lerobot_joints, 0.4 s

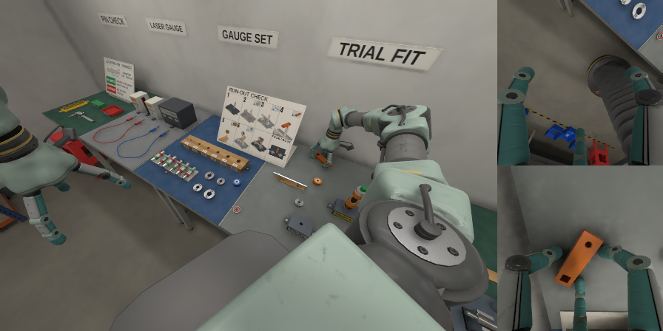R joints 84 74 -119 54 -89 72 49, 385 -690 15, 0 0 -100, 6 100 0, 63, tips 0 -39 146, 34 20 147, -34 20 147. L joints 107 36 -90 108 -113 117 -57, 455 151 292, 0 0 -100, 0 -100 0, 142, tips 0 82 147, 71 -41 147, -71 -41 147. Torso joints 361. Base. Camera 92 -46 615, 57 -38 -73, -55 -83 0
{"right_j1.pos": 84.4, "right_j2.pos": 73.7, "right_j3.pos": -119.4, "right_j4.pos": 54.2, "right_j5.pos": -89.1, "right_j6.pos": 71.9, "right_j7.pos": 48.8, "right_grip.pos": 45, "right_thumb_x.pos": 0.0, "right_thumb_y.pos": -39.4, "right_thumb_z.pos": 146.5, "right_index_x.pos": 34.4, "right_index_y.pos": 20.0, "right_index_z.pos": 146.6, "right_middle_x.pos": -34.4, "right_middle_y.pos": 19.9, "right_middle_z.pos": 146.5, "left_j1.pos": 107.0, "left_j2.pos": 36.0, "left_j3.pos": -90.1, "left_j4.pos": 107.9, "left_j5.pos": -113.5, "left_j6.pos": 117.0, "left_j7.pos": -56.5, "left_grip.pos": 100, "left_thumb_x.pos": 0.0, "left_thumb_y.pos": 82.0, "left_thumb_z.pos": 146.6, "left_index_x.pos": 71.1, "left_index_y.pos": -41.0, "left_index_z.pos": 146.5, "left_middle_x.pos": -71.1, "left_middle_y.pos": -41.0, "left_middle_z.pos": 146.5, "t1.pos": 360.8, "forward.pos": 0.0, "left.pos": 0.0, "turn_left.pos": 0.0}

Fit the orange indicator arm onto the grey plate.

{"right_j1.pos": 82.6, "right_j2.pos": 73.0, "right_j3.pos": -119.0, "right_j4.pos": 52.8, "right_j5.pos": -87.6, "right_j6.pos": 70.9, "right_j7.pos": 48.2, "right_grip.pos": 44, "right_thumb_x.pos": 0.0, "right_thumb_y.pos": -40.1, "right_thumb_z.pos": 146.8, "right_index_x.pos": 34.2, "right_index_y.pos": 19.8, "right_index_z.pos": 146.6, "right_middle_x.pos": -34.1, "right_middle_y.pos": 19.8, "right_middle_z.pos": 146.5, "left_j1.pos": 107.0, "left_j2.pos": 35.7, "left_j3.pos": -90.2, "left_j4.pos": 107.6, "left_j5.pos": -113.5, "left_j6.pos": 117.0, "left_j7.pos": -56.5, "left_grip.pos": 100, "left_thumb_x.pos": 0.0, "left_thumb_y.pos": 82.0, "left_thumb_z.pos": 146.6, "left_index_x.pos": 71.1, "left_index_y.pos": -41.0, "left_index_z.pos": 146.5, "left_middle_x.pos": -71.1, "left_middle_y.pos": -41.0, "left_middle_z.pos": 146.5, "t1.pos": 360.7, "forward.pos": 0.1, "left.pos": 0.1, "turn_left.pos": 0.0}
